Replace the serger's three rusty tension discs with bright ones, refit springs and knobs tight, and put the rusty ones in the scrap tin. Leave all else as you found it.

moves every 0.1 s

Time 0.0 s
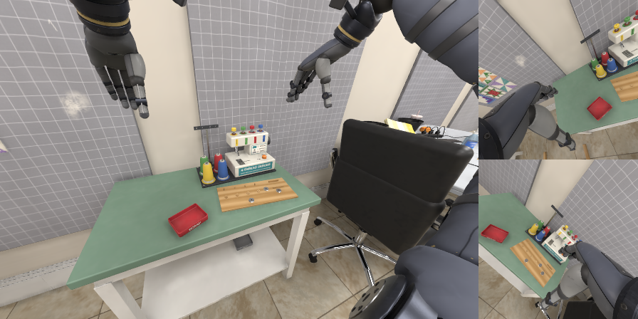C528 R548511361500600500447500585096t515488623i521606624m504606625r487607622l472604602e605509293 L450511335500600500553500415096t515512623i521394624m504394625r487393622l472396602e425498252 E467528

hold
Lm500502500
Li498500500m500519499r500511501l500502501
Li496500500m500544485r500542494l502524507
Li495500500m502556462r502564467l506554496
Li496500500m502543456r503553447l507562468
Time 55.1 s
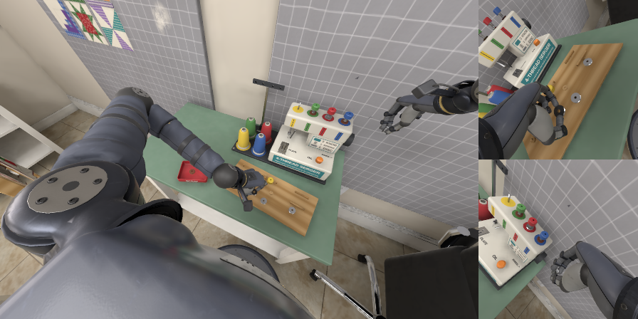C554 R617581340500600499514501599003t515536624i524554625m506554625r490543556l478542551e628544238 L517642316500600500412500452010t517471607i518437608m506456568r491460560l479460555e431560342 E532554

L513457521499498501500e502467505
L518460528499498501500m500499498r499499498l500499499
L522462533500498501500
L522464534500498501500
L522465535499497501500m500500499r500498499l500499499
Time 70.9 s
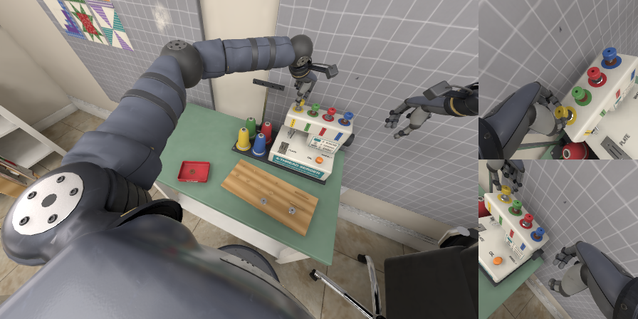C555 R621580338500600499514501599028t515525625i524568625m506568625r490540566l479539560e629544236 L563589388500600500424500435011t515471624i516435626m507455563r490457556l478458551e469538346 E532554

L500501500500528499500
L500500500500512500500
hold
hold
L500501500500497500500t501491498i501509498
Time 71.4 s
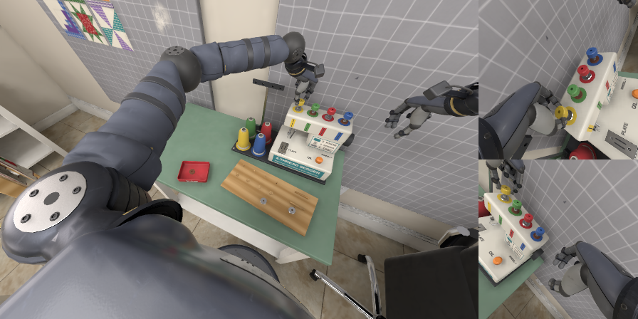C554 R621580338500600499514501599028t515525625i524568625m506568625r490540566l479539560e629544236 L563589388500600500414500449011t515471624i516435626m507455563r490457556l478458551e468541347 E532554

L499501500500496499500t500498500i500502500
L496503499504497494500t500501500i500499500
L493506497508498489500t500502500i500498500
L491507492509497487500t500504500i500497500e467506502
R499499500e500499501 L490507486508495487500t500506500i500497500m500500501r500501501l500500501e468505500
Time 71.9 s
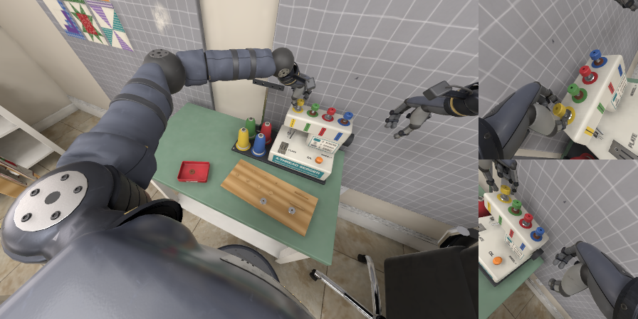C555 R621580338500600499514501599028t515525625i524568625m506568625r490540566l479539560e628544236 L561591386516598512419520445018t515474624i515426627m507455563r490457556l478458551e457543348 E532554

Re500500500 L491505481505494491500t500511500i500493499m500501505r500502504e477505500
L492502480501494497500i500497498m500501506l500502505
L489501485500494500500i500504498m500500506r500501507l500501503
L484500493500494500500i499507499m500500506r500501505l501503504
L482499504500494500500i499509499m500501505r500501504l501501503
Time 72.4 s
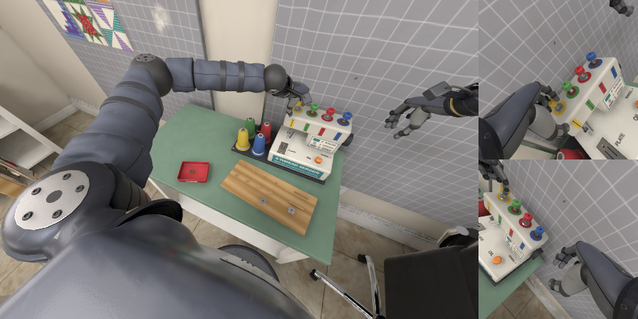C554 R621581338500600500514500599028t515525625i524568625m506568625r490540566l479539560e628544236 L557592379520596516426526439032t515484624i518417625m507456571r490460563l478461556e448545348 E532554

L483500514500492500500i498509499r500500502l501501503
R498500502 L488502521500491501500i497506499r500500502
L499503521499492500500i497498501m499500501l500500502
L512502514499493500500i497495501
L520500505500494501500i498496501
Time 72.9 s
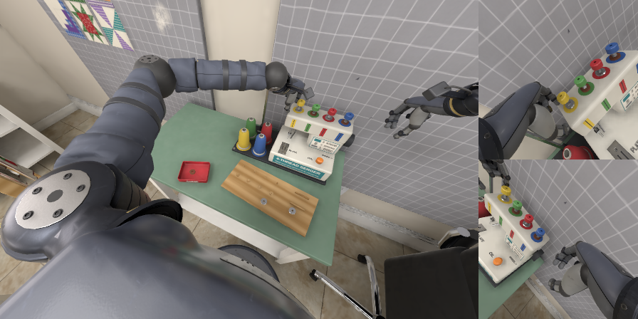C555 R621581338500600499514501599028t515525625i524568625m506568625r490540566l479539560e629544235 L557593386518597518434525429028t515484624i514425625m506457574r490460566l479461559e450546347 E532554

L519498495501494500500i500497501e521498501
R500499498 L515498488501494500500i501498501e517497500
L509499482500494500500
L502500480500494500500i502504500
L494499483500494500500i502508500
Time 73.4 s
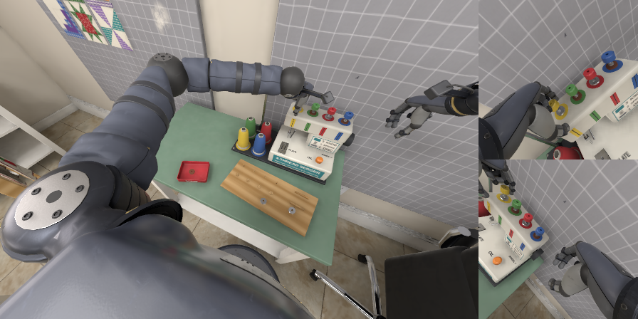C555 R621580338500600499514501599028t515525625i524568625m506568625r490540566l479539560e628544235 L561592379516597521443526422033t515484624i515414626m506457574r490460566l479461559e458545347 E532554

L486499488500494500500i501512499
L482500497500494500500i500513499
R497499501 L480500508500493500500i499511499
L485502517500492501500
L496502519500492501500i498499500
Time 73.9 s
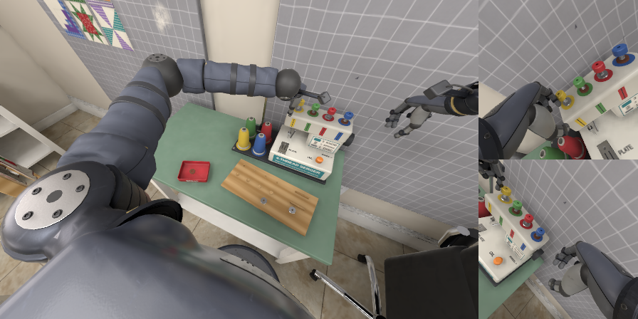C554 R621580338500600500514500599028t515525625i524568625m506568625r490540566l479539560e629544236 L555591381513597523452526416025t515484624i517431625m506457574r490460566l479461559e456545348 E532554

L508502515500493500500i497496500
R503501499 L517501509500494500500i497493500e522499500
R502500499 L520500501500494500500i498493500e526498499
L520499493500495500500i500494500e525498498
L515499485500495500500i501498500
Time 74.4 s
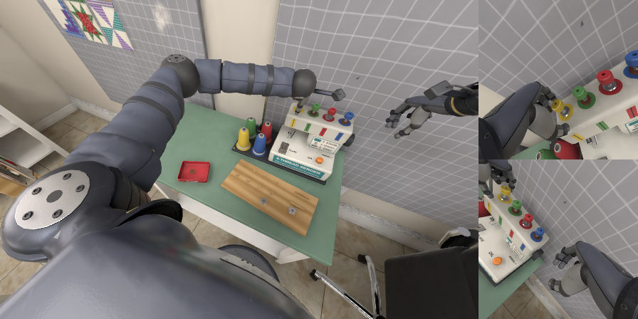C555 R621580338500600499514501599028t515525625i524568625m506568625r490540566l479539560e629544235 L563592383510597524462526411031t515484624i513418625m506457574r490460566l479461559e466545347 E532554

L508499481500494500500i501502501
L498499481500494500500i502506501
L490499485500495500500i501510500
L484500493500494501500i500514500
R497498500 L479500503500492501500i498513499
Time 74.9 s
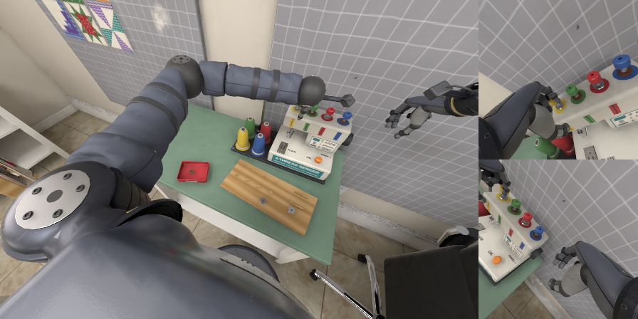C554 R621580338500600500514500599028t515525625i524568625m506568625r490540566l479539560e628544236 L560592377508597525471526408028t515484624i517425625m506457574r490460566l479461559e468545347 E532554

R497499502 L481501513500491500500i498508499
L490502518500492500500i498501500
L502502518500493500500i498496500e510498499
L511501514500494500500i498494501
R502501498 L511500507i498493500
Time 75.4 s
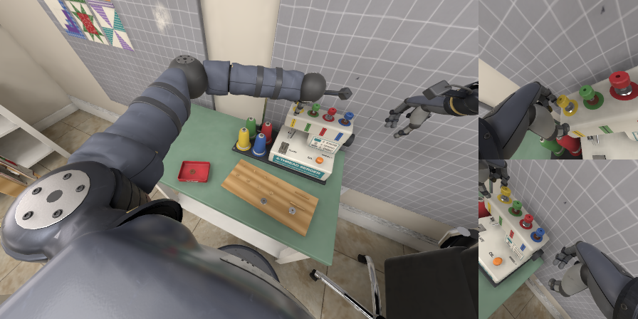C555 R621580338500600499514501599028t515525625i524568625m506568625r490540566l479539560e628544236 L559592384505597526483526405027t515484624i514427625m506457574r490460566l479461559e471545346 E532554

Li499493500
Li500496500
Li501498500
hold
hold
L509499498500499500500i501501500
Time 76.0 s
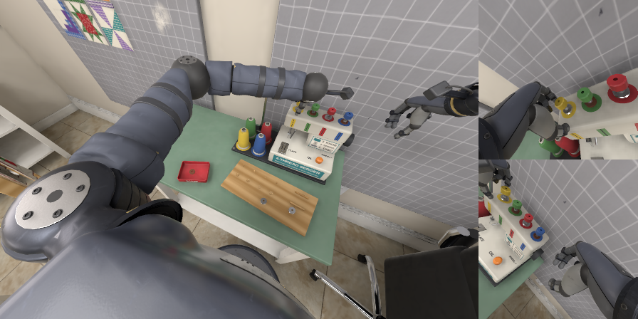C555 R621580338500600499514501599028t515525625i524568625m506568625r490540566l479539560e629544236 L560592384505597526483526405030t515484624i514420625m506457574r490460566l479461559e472545346 E532554

L516499496500497500500i501502501
L516500490500496500500i502503501
L511499484500496500500i502506500
R500499499 L502499482500497500500i502508500
L492500483500496501500i500511499
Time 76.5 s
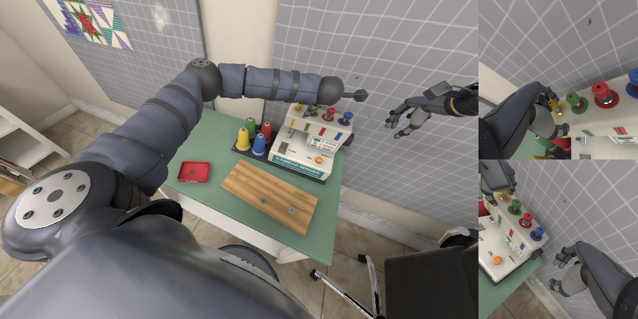C555 R621581338500600499514501599028t515525625i524568625m506568625r490540566l479539560e628544235 L566592378504597526489526404032t515484624i517417626m506457574r490460566l479461559e479546344 E532554

L484500491500495501500i499510499e494497502
L480500500500495500500i499506499
R498499502 L483500510500495500500i498501500
R499500502 L490501515500496500500i499498500
L499502518500496500500i498494501
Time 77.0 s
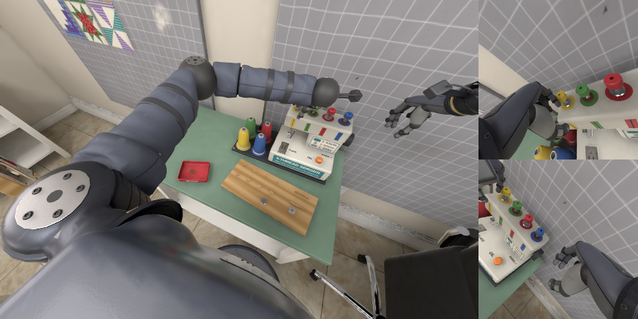C554 R621580338500600500514500599028t515525625i524568625m506568625r490540566l479539560e629544236 L559592379501596526496526404024t515484624i516432624m506457574r490460566l479461559e477545345 E532554

R502501500 L508502517499496500500i499491501
L516501510499496500500i499490501
L523501502500496500500i500493500
R501501499 L526500493500497501500i501498500
L524499485500497500500e528497490
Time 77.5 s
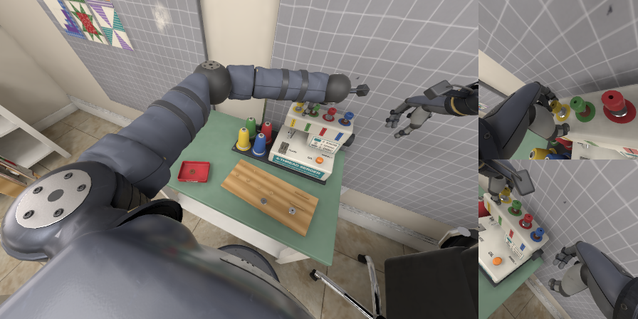C555 R621580338500600499514501599028t515525625i524568625m506568625r490540566l479539560e628544235 L567593382499597525504525403032t515484624i514417625m506457574r490460566l479461559e487547341 E532554

L510499478501497500500i502504500e515496494
L493498476501496500500i501503500
L479499483500496500500i500503500
L472501495499496500500
R499500501 L474501510499496500500
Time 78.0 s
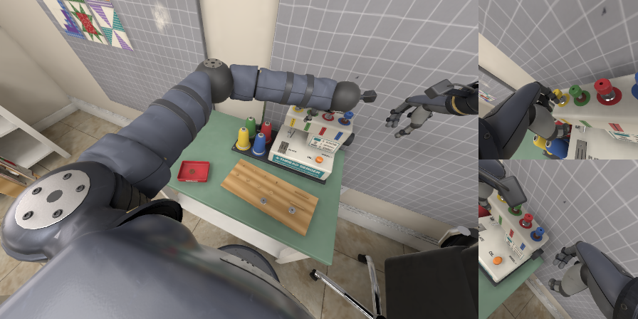C554 R621580338500600499514501599028t515525625i524568625m506568625r490540566l479539560e629544236 L562592374497597526511526404030t515484624i515422625m506457574r490460566l479461559e486545342 E532554

L482500520500496500500
R501500499 L499500521500496500500
R501500499 L515500518500497501500
L519500512500498501500
L517500506
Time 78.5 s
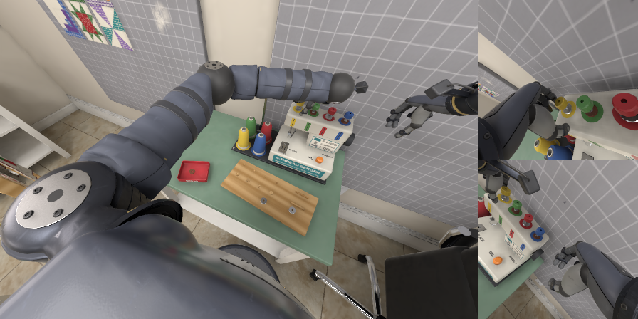C554 R621580338500600499514501599028t515525625i524568625m506568625r490540566l479539560e628544236 L562592383495597525517526405030t515484624i514420625m506457574r490460566l479461559e488546341 E532554

L515499498i501502500
L514499495499501499500e512496495
L512497501493501498500i502506500
L507495509487501497500i502508500
L492495514484500497500i501504500
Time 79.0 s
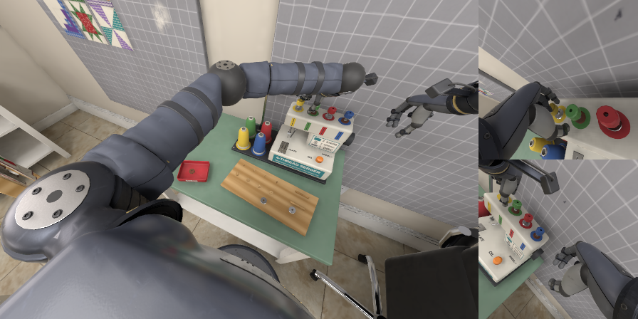C554 R621579338500600499514501599028t515525625i524568625m506568625r490540566l479539560e628543236 L569591385497599515517515403029t515484624i516423625m506457574r490460566l479461559e494545339 E532554

L481496514485500497500i499500500
L484498510491500498500i499498500
hold
hold
L502499498500500500500
